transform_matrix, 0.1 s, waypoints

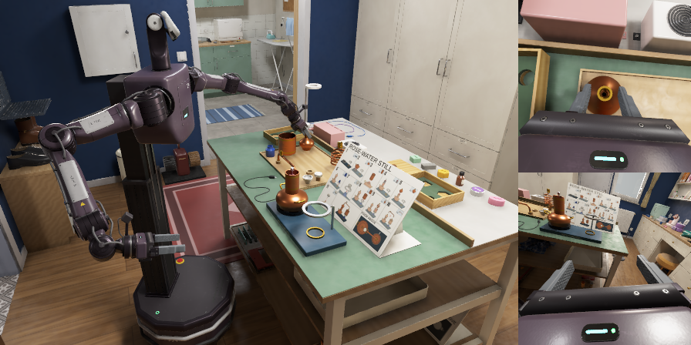R 226 -540 964, 90 40 -18, 44 -84 32, 110. L 633 601 878, 51 26 -82, 46 -89 0, 46. Base. Camera 576 -1394 1634, -10 89 -45, 99 10 -3
right matrix: 0.020 0.439 0.898 0.226 0.366 -0.839 0.402 -0.540 0.930 0.321 -0.178 0.964; gripper: 0.110
left matrix: 0.728 0.458 0.510 0.633 0.376 -0.889 0.262 0.601 0.573 0.001 -0.820 0.878; gripper: 0.046
base: 0.000 0.000 0.000

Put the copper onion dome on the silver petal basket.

right matrix: 0.019 0.439 0.898 0.226 0.366 -0.839 0.402 -0.540 0.930 0.321 -0.177 0.964
left matrix: 0.734 0.445 0.514 0.633 0.365 -0.896 0.254 0.601 0.573 0.001 -0.820 0.878; gripper: 0.015
base: 0.000 0.000 -0.001
